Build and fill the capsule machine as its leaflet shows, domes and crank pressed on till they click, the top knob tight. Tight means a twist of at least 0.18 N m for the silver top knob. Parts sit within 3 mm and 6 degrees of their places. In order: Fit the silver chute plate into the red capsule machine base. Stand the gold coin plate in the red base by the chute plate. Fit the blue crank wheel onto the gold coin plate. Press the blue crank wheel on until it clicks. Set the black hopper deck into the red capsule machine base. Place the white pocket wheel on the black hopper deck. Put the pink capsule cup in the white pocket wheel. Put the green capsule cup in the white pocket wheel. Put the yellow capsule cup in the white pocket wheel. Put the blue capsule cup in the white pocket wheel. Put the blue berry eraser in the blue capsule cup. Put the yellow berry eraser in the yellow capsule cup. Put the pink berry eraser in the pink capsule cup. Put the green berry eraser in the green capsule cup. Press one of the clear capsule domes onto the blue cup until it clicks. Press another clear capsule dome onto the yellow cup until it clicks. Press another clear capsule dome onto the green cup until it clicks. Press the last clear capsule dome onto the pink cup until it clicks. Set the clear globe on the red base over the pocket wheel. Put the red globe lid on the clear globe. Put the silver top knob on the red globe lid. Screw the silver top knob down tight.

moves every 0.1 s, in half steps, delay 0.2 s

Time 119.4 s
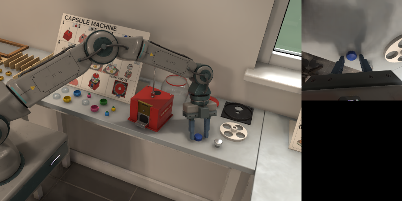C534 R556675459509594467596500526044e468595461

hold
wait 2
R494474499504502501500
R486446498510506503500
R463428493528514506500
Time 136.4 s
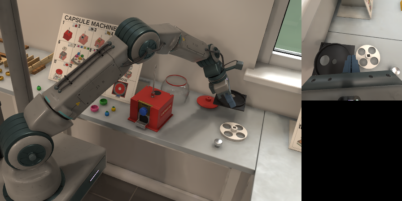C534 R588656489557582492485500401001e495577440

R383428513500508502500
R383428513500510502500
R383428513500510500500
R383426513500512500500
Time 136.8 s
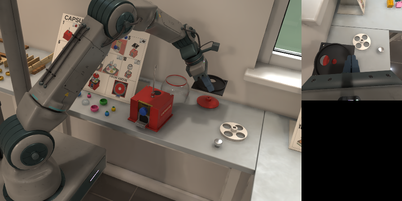C534 R564642492557582489481500402001e480561437

R383428513500512500500
R382430511500512502500
R382432507500510502500
R384436505500510502500
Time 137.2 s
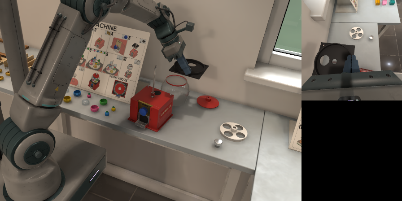C534 R541627494556581485474501404001e465551434

R401446504500508500500
R423460502498506500500
R455478502
hold
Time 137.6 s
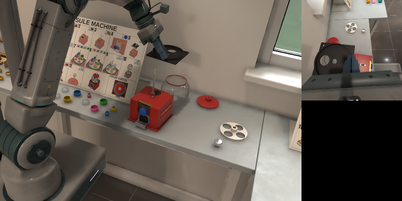C534 R520615496555582482468501405001e454545429

hold
hold
R492500469
R482502435502502500500
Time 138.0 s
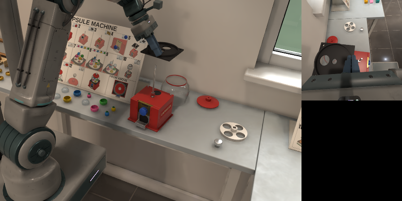C534 R516613496555582481467500406001e451544428

R477500414
R476502416500502500500
R481508431
R485510446
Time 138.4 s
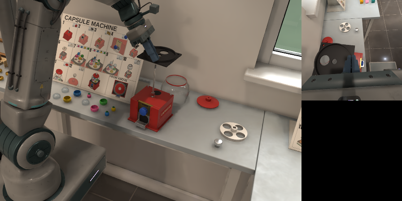C534 R512614484555582481466501406001e446541420

R492512469
R497520490
R498544500
R500572500
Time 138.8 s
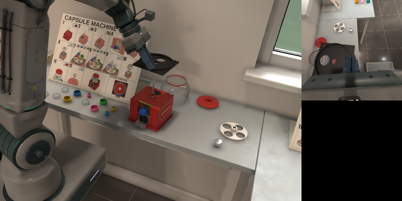C534 R509616474554582480466500406001e440538412

R500594500
R500602500
R498594500e523516541
R498574498
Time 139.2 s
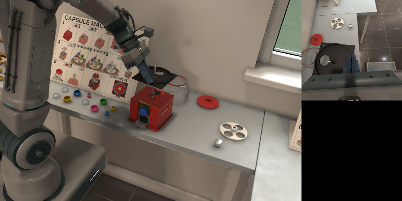C534 R509632474554582480466500406001e444539416

R498542500
hold
R500500500
hold
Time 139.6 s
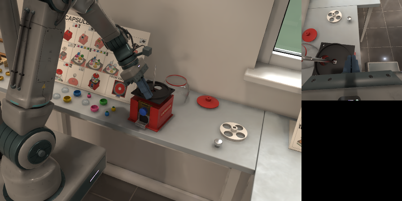C534 R509645474554582480466500406001e448542423

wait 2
R500500500
R498502504500502500500
R498504504500504500500
R498508504
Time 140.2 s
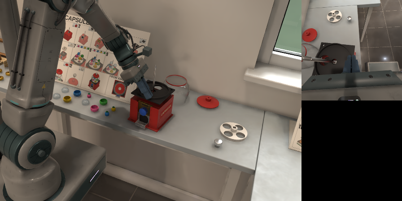C534 R509645474554582480466500406001e448542423

R500510500
R500512500
R500512500
R500512500
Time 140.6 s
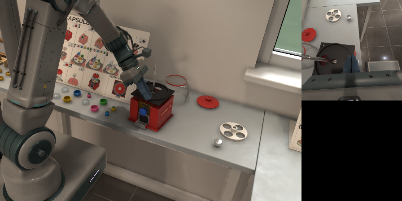C534 R509646475554582479464500407001e449543425

R500512498
R500512498
R500510498
R500500500
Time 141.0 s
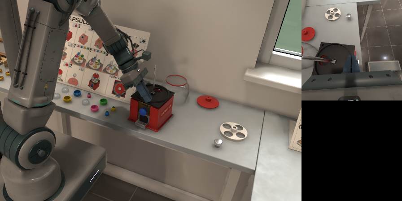C534 R509649475554582480464500407001e450543426

hold
R500496502
hold
hold
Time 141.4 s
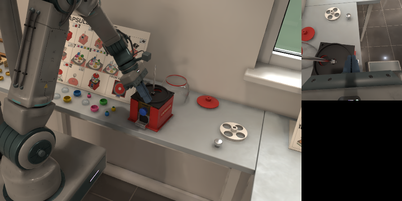C534 R509649475554582480465500406001e450543426

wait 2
R500504500
R500508500
hold
R500498500
hold
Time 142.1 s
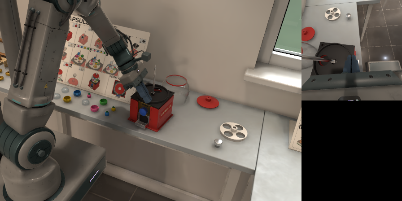C534 R509649475554582480464500407001e450543427

hold
R500500500500500500500
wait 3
R502502502
hold
R502502500
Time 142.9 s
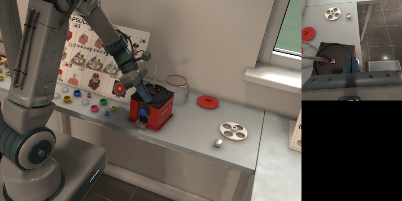C534 R509649475554582480464500407001e450543426

hold
R502504498
R500504498
hold
R498502500
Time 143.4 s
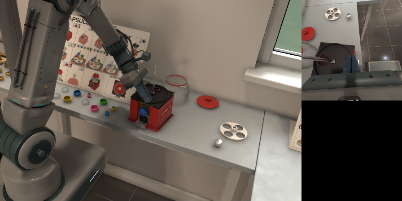C534 R509649475554582480465500406001e450543426

R498500502
hold
R499500504
R501502504
hold
R502502502
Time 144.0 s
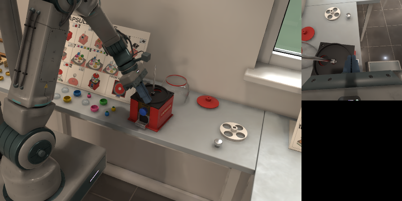C534 R509650475554582480464500407001e450543426

hold
hold
R500502500
R500504500
hold
R500500500500500500500
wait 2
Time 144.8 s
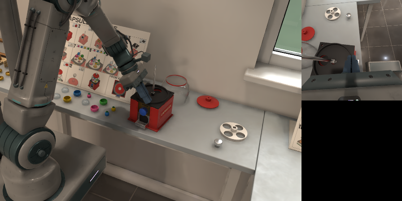C534 R509650475554582480465501406001e450544427

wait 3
R500498502
R500488502
R500478502
R500470500
R500472498
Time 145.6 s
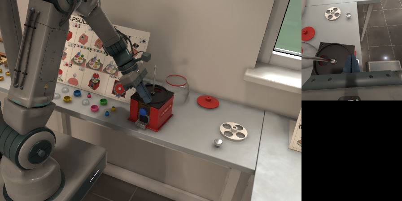C534 R509649475554582480465501406001e450543426

R500482498
hold
R500498500
hold
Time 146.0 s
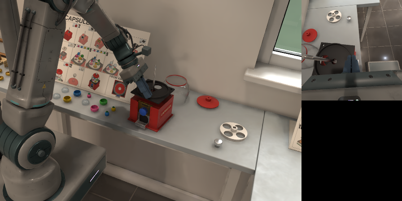C534 R509644475554582480465500406001e448542424

hold
R502502500500498500500
R502506498
R502510498
R500510500
R500512500
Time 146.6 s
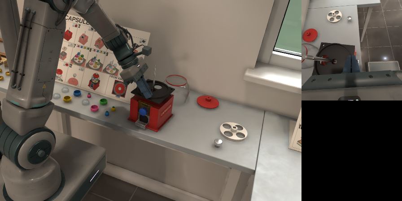C534 R509645475554582480465500406001e449542424

R498512500
R498512500
R500512500
R500512498
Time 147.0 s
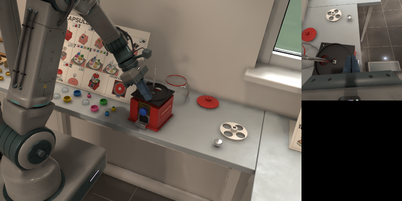C534 R509647475554582480465500406001e449543425

R500512498
hold
R500504500
R500500500498500500500
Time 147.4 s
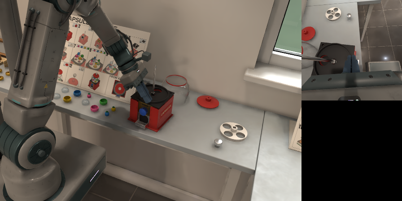C534 R509649474554582480465500406001e450543426

hold
hold
R500500500500500500513
hold
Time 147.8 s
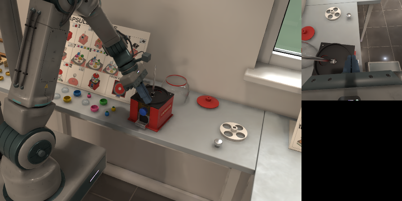C534 R509650475554581480465500406001e451544427

hold
R500500500
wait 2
R500496500
R500474500
R502446500
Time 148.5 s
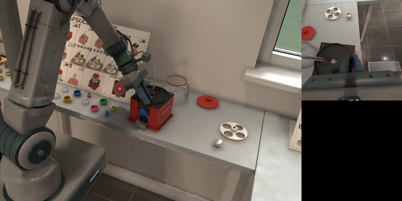C534 R509650475554581480465500406014e451544427

R515422496500500498500
R533412494
R569418493500500502500
R604434493503496506500
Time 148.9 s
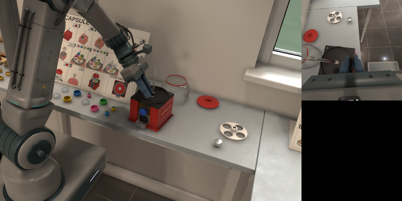C534 R510641474555581480465500406014e448542422

R630466496505494511500
R639494500504494513528
R641522502503496510500
R639540502503496508500
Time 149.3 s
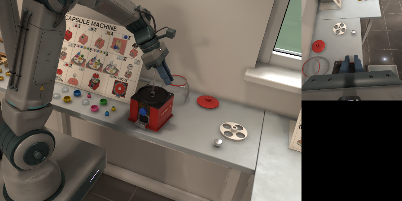C534 R529627473552584482467500405014e451542419

R633552501503496506500
R631560501503496506500e595560532
R627568500503496506500
R623574500503496504500
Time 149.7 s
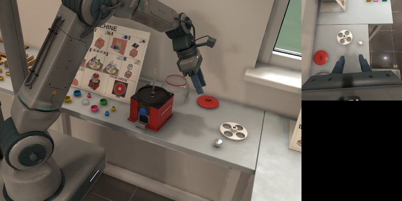C534 R557634472546588485470499405042e471550425

R613584500501496504500
R599592500501496504500
R568590503
R536576501
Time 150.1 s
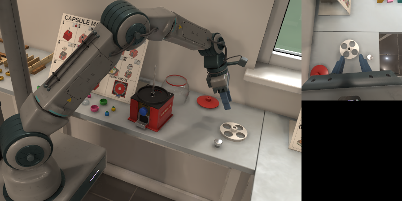C534 R582648471542590488472500404042e491566430

R512546503
hold
hold
hold
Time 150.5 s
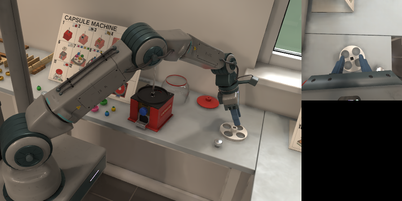C534 R592664471541591488473499404042e500578432

hold
R498526500
R498550500
R498556500
